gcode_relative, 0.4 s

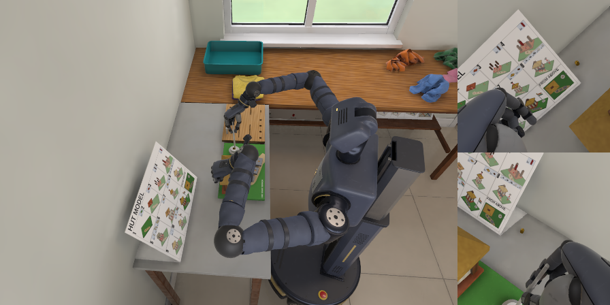R 543 -204 172, -12 27 -96, 91 42 0, 0, tips 15 36 124, 16 55 126, 7 44 68, -10 41 60, -21 40 54. L 484 98 209, 0 0 -100, -99 -13 0, 27, tips 14 -17 124, 15 -76 126, 6 -43 74, -10 -40 66, -21 -40 59. Base. Camera 201 717 1187, 24 -59 -77, -94 -33 -4

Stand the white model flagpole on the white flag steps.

T1 G91 G1 X-0.1 Y-0.4 Z-5.8 A0.5 B-0.8 C0.1 S0.5
T1 M100 (thumb) -0.9 -3.9 1.1
T1 M100 (index) -0.9 3.7 1.2
T1 M100 (middle) 0.0 0.1 1.4
T1 M100 (ring) 0.1 0.4 -0.1
T1 M100 (little) -0.2 0.6 0.1
T2 G91 G1 X0.0 Y0.0 Z0.0 A0.0 B0.0 C0.0 S27.6
